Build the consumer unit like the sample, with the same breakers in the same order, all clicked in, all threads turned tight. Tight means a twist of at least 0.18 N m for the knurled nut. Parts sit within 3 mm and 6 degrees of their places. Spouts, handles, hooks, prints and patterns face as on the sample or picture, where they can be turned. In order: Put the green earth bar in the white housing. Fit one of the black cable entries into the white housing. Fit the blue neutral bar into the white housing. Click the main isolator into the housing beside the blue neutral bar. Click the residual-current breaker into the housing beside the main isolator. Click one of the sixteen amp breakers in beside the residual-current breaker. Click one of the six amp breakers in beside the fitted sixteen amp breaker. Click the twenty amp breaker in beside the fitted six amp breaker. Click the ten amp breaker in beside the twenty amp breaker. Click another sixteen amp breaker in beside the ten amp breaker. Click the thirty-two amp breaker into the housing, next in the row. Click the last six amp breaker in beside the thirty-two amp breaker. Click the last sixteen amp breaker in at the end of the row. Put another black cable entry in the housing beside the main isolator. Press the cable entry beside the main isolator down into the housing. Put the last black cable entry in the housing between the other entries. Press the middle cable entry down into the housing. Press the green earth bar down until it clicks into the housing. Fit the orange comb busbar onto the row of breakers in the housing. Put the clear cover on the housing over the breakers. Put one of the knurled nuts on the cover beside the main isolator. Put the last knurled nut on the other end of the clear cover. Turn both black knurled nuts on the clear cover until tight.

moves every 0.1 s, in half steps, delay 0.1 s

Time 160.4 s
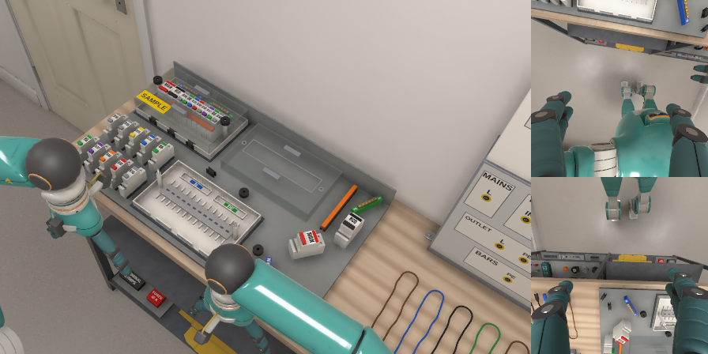C553 R495726330500600500415500552126t500425646i512574647m488574647e553681287 L432699355500600500585499447126t500575645i512426647m488426647e367673372

hold
B504501503
B516502510
B530504519
B543506527
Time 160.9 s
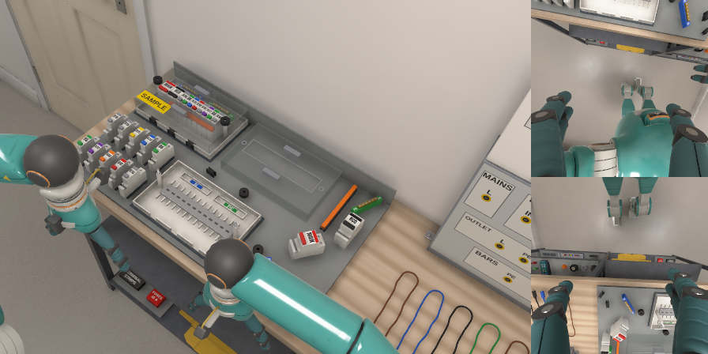C553 R495725337500600500413500549126t500425646i512574647m488574647e555681297 L432699360501600500587500450126t500575645i512426647m488426647e367673376

B553507532
B557508535
B555508535
B549507531
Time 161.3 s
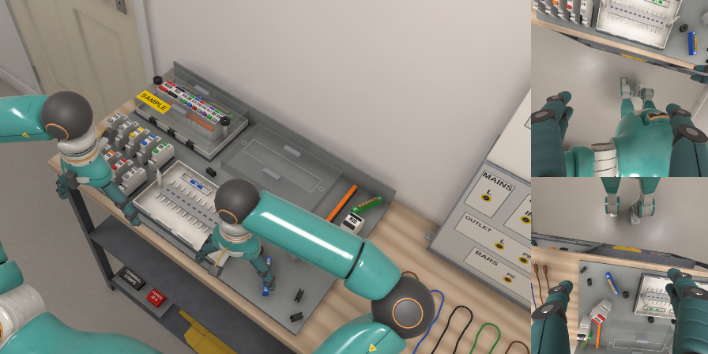C553 R496726367500600499408500540126t500425646i512574647m488574647e560681332 L431700383500600500591499459126t500575645i512426647m488426647e364673391

B540506525
B527504517
B512502508
hold
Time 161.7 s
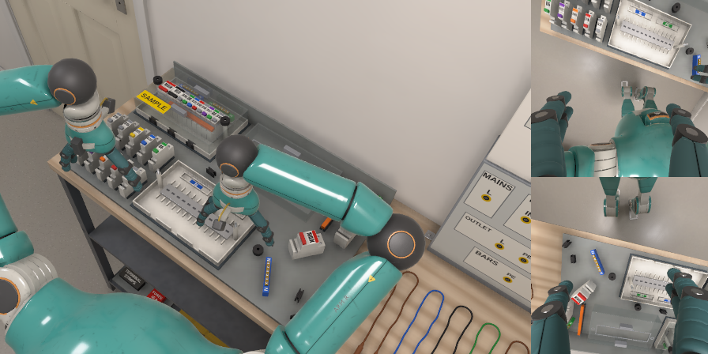C553 R495726383500600499406500535126t500425646i512574647m488574647e561681351 L429700396500600499593499465126t500575645i512426647m488426647e362673399

hold
hold
hold
hold
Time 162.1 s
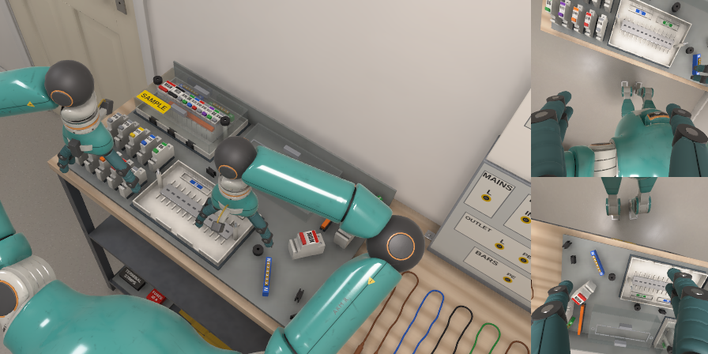C553 R495726382500600500406500535126t500425646i512574647m488574647e561681351 L429699394500600500593499464126t500575645i512426647m488426647e362673399

hold
hold
R508506498t500506500i500494500m500494500 L496504509
R518516498499498502500t500512500i500488500m500488500 L491512525e493518510
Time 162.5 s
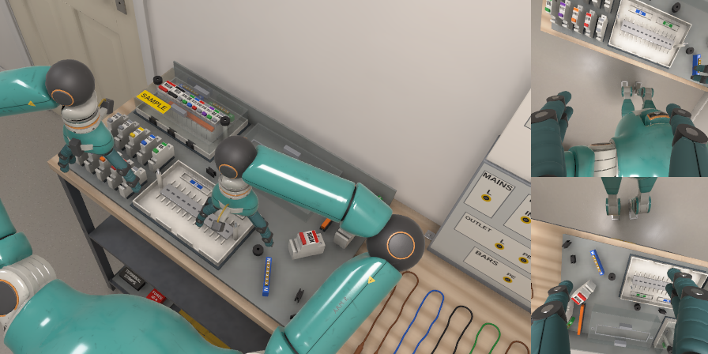C553 R496726382500600500406500535126t500427646i512572647m488572647e561681350 L429700395500600500593499464126t500575645i512426647m488426647e362673399

R534530496500494504500t500511500i500489500m500489500 L484520547e489532517
R547544494502488508500t500509499i500490499m500490499 L477528566
R556562494502482511500t500507500i500489500m500489500 L470536583
R562578492503478514500t500506500i500489500m500489500 L467542595
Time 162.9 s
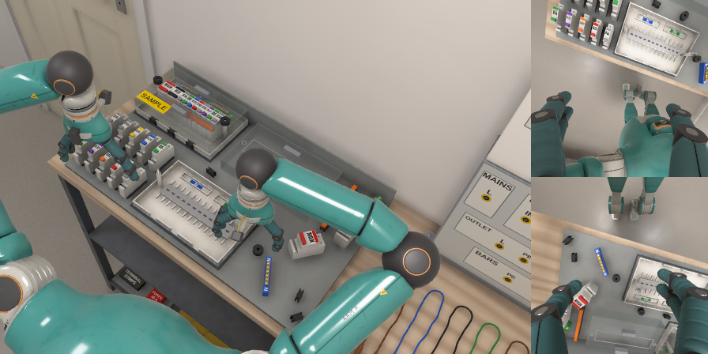C553 R503734381495600500404496529102t500439646i512559647m488559647e568687346 L425705406501600499593499464126t500575645i512426647m488426647e359679402

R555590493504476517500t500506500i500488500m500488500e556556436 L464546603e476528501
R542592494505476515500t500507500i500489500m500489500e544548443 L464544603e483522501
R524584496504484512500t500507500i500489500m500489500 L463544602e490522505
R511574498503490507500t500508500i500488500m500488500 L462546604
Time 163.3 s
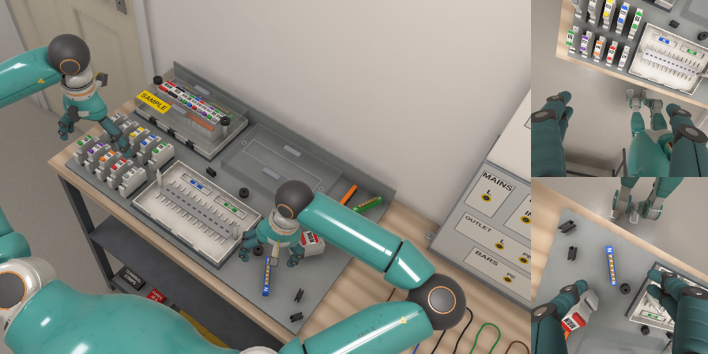C553 R514755379483599501402483511078t500448646i512543647m488543647e582701331 L415716432500600499594499465126t500575645i512426647m488426647e354687403

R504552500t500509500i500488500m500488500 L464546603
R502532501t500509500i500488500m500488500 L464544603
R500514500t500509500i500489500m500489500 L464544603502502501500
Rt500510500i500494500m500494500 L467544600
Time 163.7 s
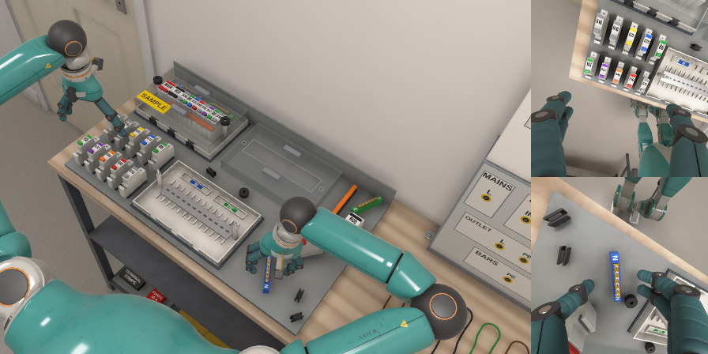C553 R515764379482598501402482509053t500459646i512529647m488529647e583705331 L407726454500600499593499464126t500575645i512426647m488426647e356691407

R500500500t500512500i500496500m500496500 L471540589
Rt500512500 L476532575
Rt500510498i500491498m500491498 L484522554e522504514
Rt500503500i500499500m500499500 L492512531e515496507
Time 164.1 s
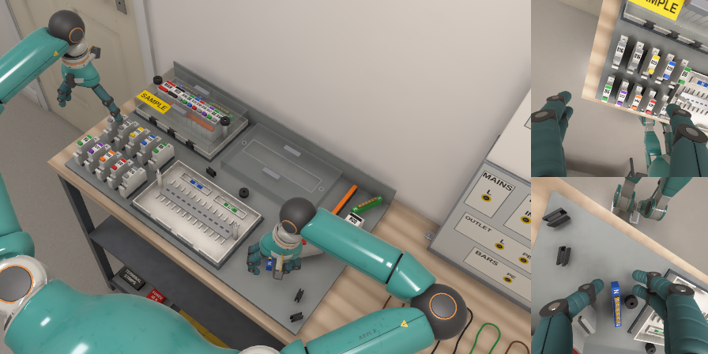C553 R515764379482598502402482509034t500472646i512524647m488524647e583705331 L401733471500600499593500464126t500575645i512426647m488426647e362694412

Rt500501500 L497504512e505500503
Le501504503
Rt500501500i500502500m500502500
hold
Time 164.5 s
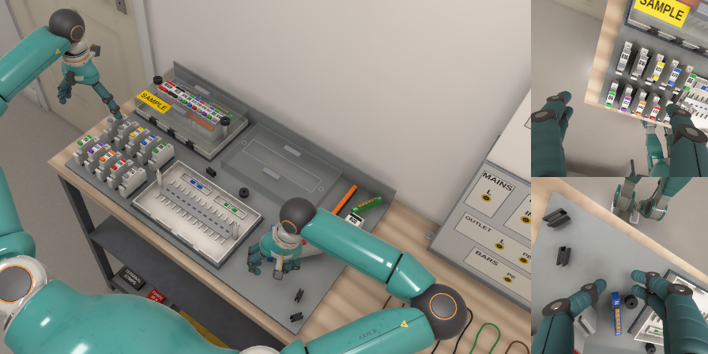C553 R515764379482598501402482509034t500474646i512525647m488525647e583705331 L400734472500600499593500464126t500575645i512426647m488426647e362694412

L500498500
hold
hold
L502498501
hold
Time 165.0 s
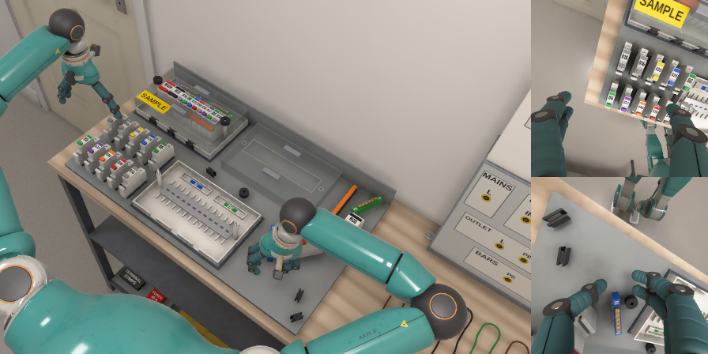C553 R515764379482598501402482509034t500474645i512525647m488525647e583705331 L400734472500600500593500464126t500575645i512426647m488426647e362694412

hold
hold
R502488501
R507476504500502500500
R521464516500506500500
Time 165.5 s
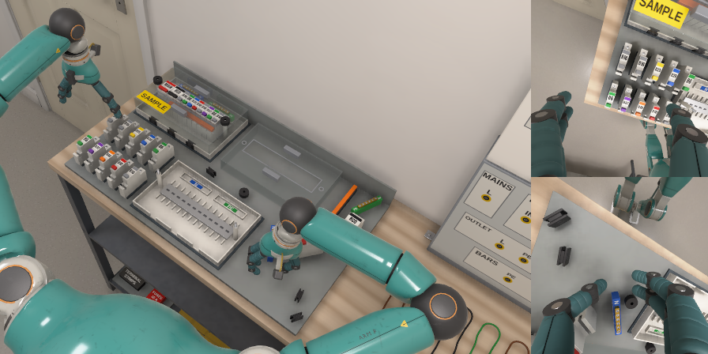C553 R515763379482598501402482509034t500474645i512525647m488525647e583704331 L401733473500600500593500464126t500575645i512426647m488426647e363694412

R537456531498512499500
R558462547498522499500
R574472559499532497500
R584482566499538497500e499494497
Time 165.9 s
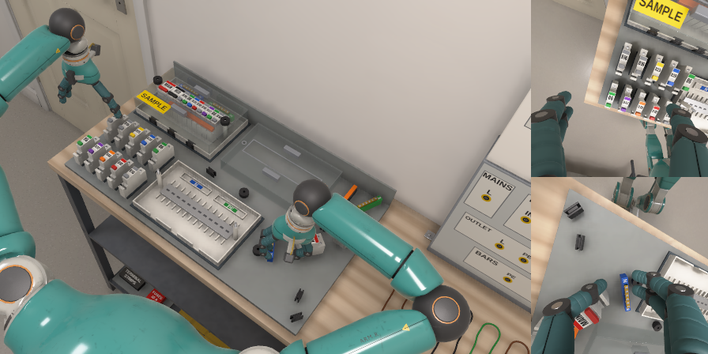C553 R525754387483599503404483522034t500474645i512525647m488525647e583702329 L401733473500600500593500464126t500575645i512426647m488426647e363694412

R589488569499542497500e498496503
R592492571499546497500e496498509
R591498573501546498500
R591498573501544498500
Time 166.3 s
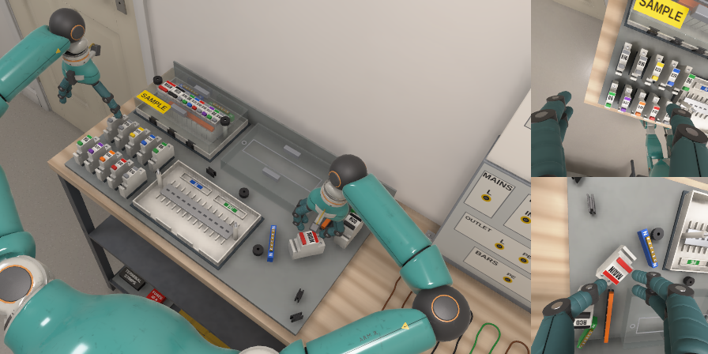C553 R545751403486599507416484552034t500474645i512525647m488525647e582702331 L401733473500600500593500464126t500575645i512426647m488426647e363694412

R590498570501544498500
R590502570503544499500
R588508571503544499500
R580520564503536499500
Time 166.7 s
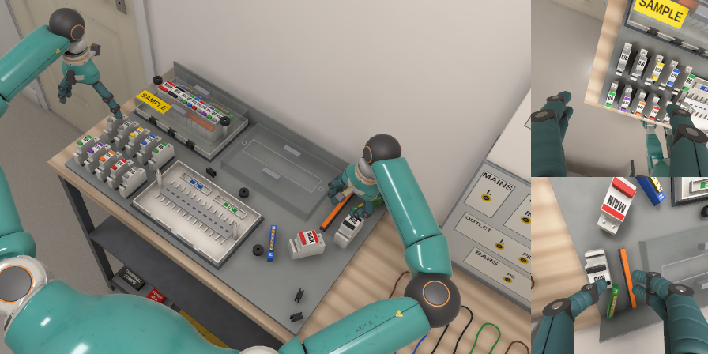C553 R565751418489599512438484577034t500474645i512525647m488525647e579705340 L401733473500600500593500464126t500575645i512426647m488426647e363694412

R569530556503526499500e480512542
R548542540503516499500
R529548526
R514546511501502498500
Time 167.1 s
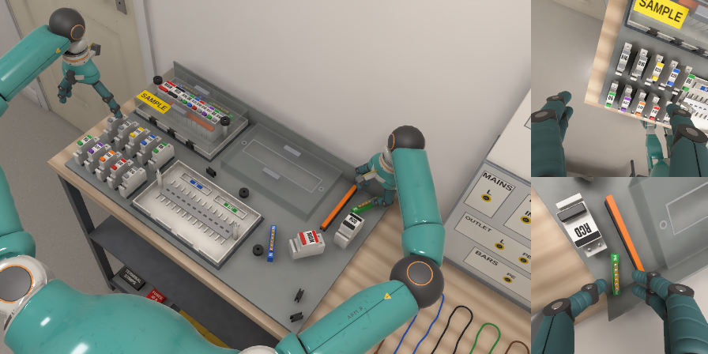C553 R578758429491599514453483586034t500474645i512525647m488525647e576709347 L401733473500600500593500464126t500575645i512426647m488426647e363694412

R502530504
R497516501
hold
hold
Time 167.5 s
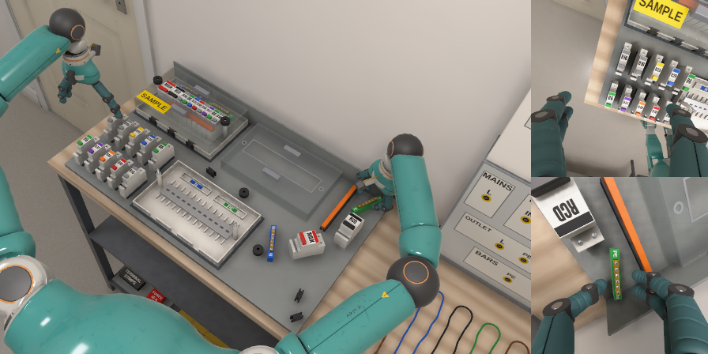C553 R579764430491599515453483587034t500474645i512525647m488525647e576711347 L401733473500600500593500464126t500575645i512426647m488426647e363694412

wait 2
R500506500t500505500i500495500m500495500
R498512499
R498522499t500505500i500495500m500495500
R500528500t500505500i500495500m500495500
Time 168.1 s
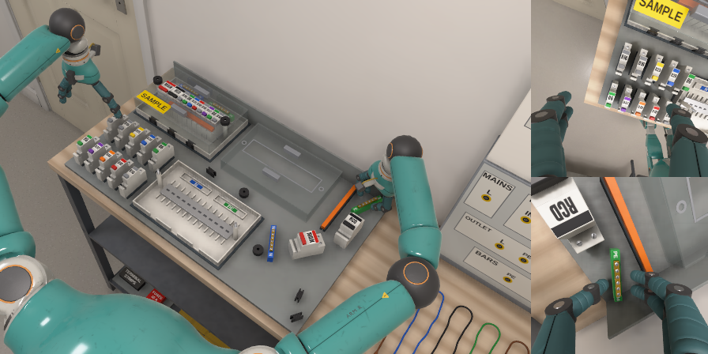C553 R579766430491599515453483587026t500478645i512521647m488521647e576712347 L401733473500600500593500464126t500575645i512426647m488426647e363694412

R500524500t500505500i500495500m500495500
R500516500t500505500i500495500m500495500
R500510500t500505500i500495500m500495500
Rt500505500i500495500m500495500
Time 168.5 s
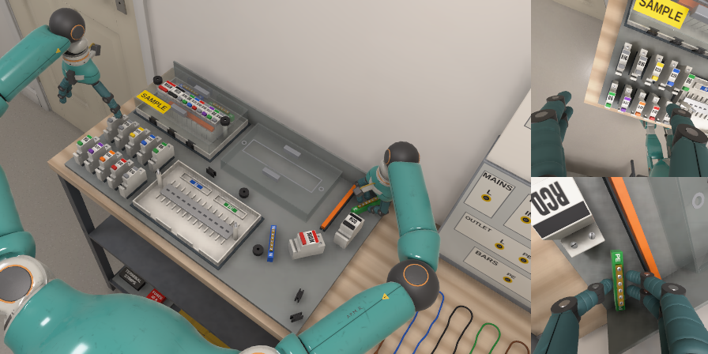C553 R579771429492599515453483587015t500484645i512516647m488516647e577714347 L401733473500600500593500464126t500575645i512426647m488426647e363694412

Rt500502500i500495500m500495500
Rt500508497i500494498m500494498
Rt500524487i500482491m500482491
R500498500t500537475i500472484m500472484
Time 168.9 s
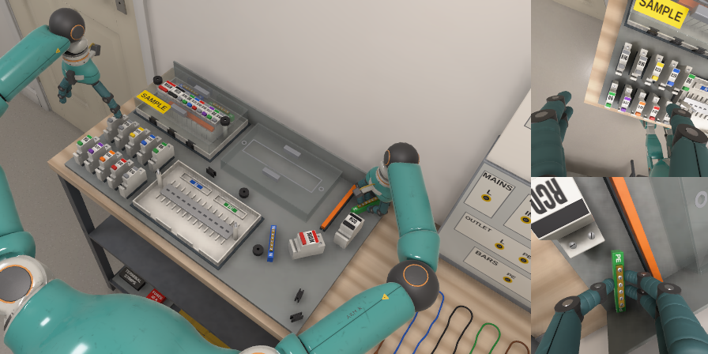C553 R579771430491599515453483587010t500486646i512513647m488513647e577714347 L401733473500600500593500464126t500575645i512426647m488426647e363694412

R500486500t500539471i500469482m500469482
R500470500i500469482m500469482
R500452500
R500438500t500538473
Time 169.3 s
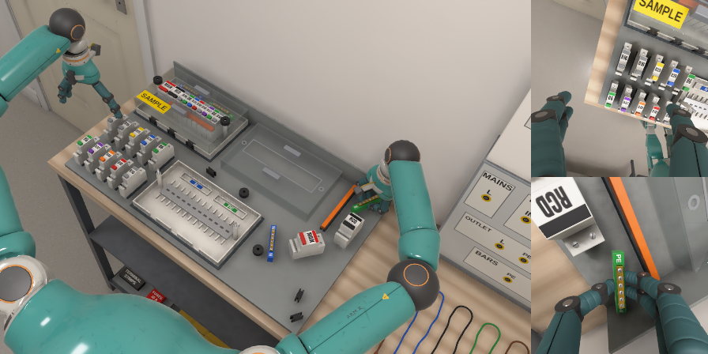C553 R579766429491599515453483587007t500488644i512512646m488512646e576711347 L401733473500600500593500464126t500575645i512426647m488426647e363694412

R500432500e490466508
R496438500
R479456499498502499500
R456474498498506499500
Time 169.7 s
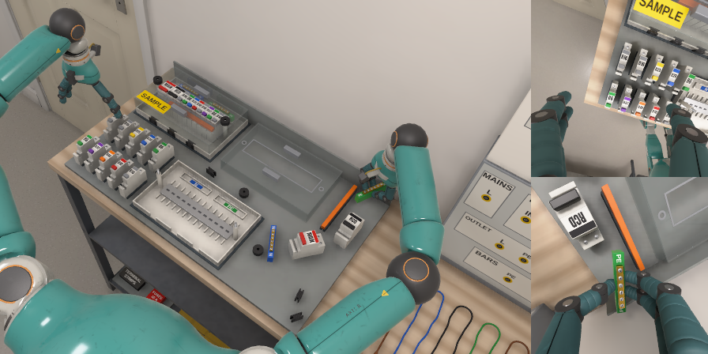C553 R578753429491599515453483587007t500488644i512512646m488512646e574705348 L401733473500600500593500464126t500575645i512426647m488426647e363694412

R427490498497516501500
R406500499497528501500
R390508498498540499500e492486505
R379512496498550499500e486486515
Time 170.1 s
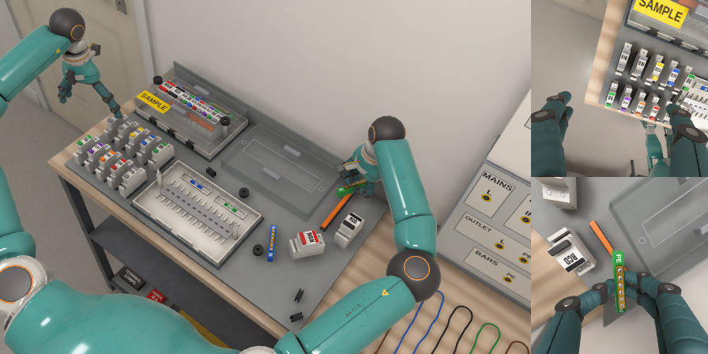C553 R561751429495599514467485593007t500488644i512512646m488512646e574703348 L401733473500600500593500464126t500575645i512426647m488426647e363694412

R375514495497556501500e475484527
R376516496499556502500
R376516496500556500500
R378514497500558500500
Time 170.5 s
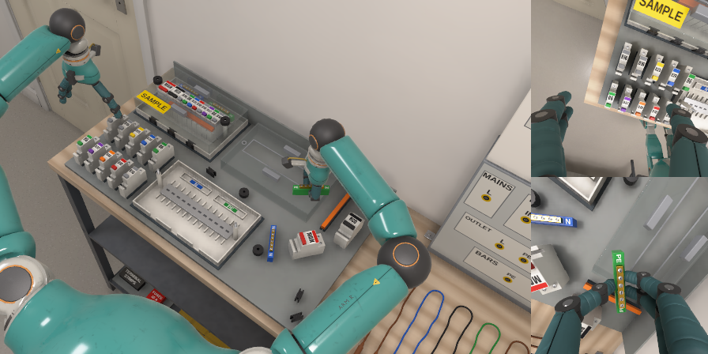C553 R537754428501599514502486599007t500488644i512512646m488512646e569701353 L401734473500600500593500464126t500575645i512426647m488426647e363694412

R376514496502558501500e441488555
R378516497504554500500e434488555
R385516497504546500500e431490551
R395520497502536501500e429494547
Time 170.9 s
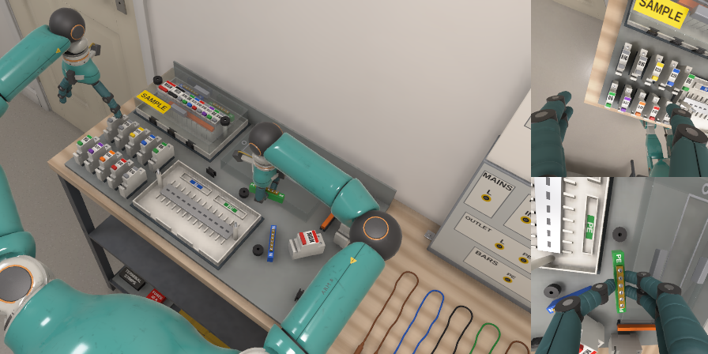C553 R507758428509599514546483587007t500488644i512512646m488512646e552698368 L401733473500600500593500464126t500575645i512426647m488426647e363694412

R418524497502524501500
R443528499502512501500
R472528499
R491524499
